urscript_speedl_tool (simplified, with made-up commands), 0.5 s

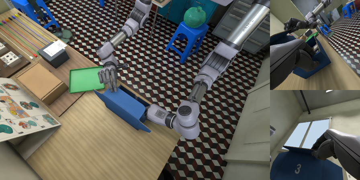R -59 505 253, 22 15 -96, -14 -97 -19, 0, tips 13 40 124, 21 51 125, 5 55 125, -12 43 56, -28 40 51. L 113 655 194, -26 96 13, 77 29 -57, 3, tips 15 -38 123, 21 -56 126, 5 -57 125, -12 -42 56, -28 -40 50. Base. Camera 1506, 5 89 45, 100 -6 0

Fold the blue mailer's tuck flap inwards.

right: speedl(in_tool([-0.037, -0.043, 0.034, 0.04, -0.01, 0.05]), a=5)
right: rq_move(254)
right: set_thumb([-0.009, -0.053, 0.022])
right: set_index([0.002, 0.030, 0.013])
right: set_middle([0.000, 0.034, 0.015])
right: set_ring([0.000, 0.000, 0.000])
right: set_little([0.000, 0.000, 0.000])
left: speedl(in_tool([0.000, 0.000, 0.000, 0.00, 0.00, 0.00]), a=5)
left: rq_move(255)
left: set_thumb([0.000, 0.000, 0.000])
left: set_index([0.000, 0.000, 0.000])
left: set_middle([0.000, 0.000, 0.000])
left: set_ring([0.000, 0.000, 0.000])
left: set_little([0.000, 0.000, 0.000])
set_base([0.000, 0.000, 0.000])
